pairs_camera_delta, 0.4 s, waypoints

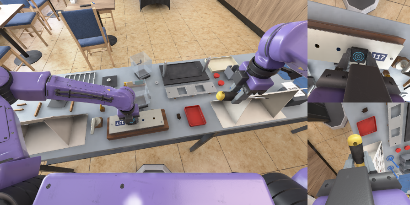R 300 -23 448, 1 54 84, -1 -84 54, 31. L -118 95 646, 0 54 84, -99 14 -9, 47. Base. Head 0 57. Camera 682, 0 -54 -84

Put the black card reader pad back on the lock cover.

R: position x=+0 y=-1 z=+0 grip=-31 | L: position x=+0 y=-2 z=-2 rotation rx=+0.0 ry=+0.1 rz=-0.1 grip=-10 | base forward=+0 left=+0 turn_left=+0.0 | head pan=+0.0 tilt=-0.1
